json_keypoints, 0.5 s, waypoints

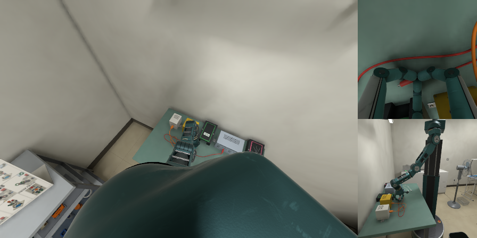R 283 -325 -3, 4 -6 -100, 92 -39 6, 4, tips 0 -11 134, 8 5 134, -10 6 135. Base. Head -38 57. Camera 85 -43 896, 43 -33 -84, -61 -79 0
{"arm": {"points": [277.3, -317.3, 116.2, 271.3, -320.0, -4.3, 293.8, -329.5, -2.7], "thumb": [0.0, -10.6, 134.2], "index": [8.4, 4.8, 134.4], "middle": [-9.8, 5.6, 135.5]}, "base": [0.0, 0.0, 0.000], "head": [-0.662, 0.995]}

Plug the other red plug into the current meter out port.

{"arm": {"points": [276.4, -306.6, 146.7, 270.9, -309.8, 26.3, 292.5, -315.5, 27.6], "thumb": [0.0, -10.7, 135.3], "index": [7.4, 4.8, 134.4], "middle": [-7.7, 4.6, 134.6]}, "base": [-0.2, 0.0, 0.001]}
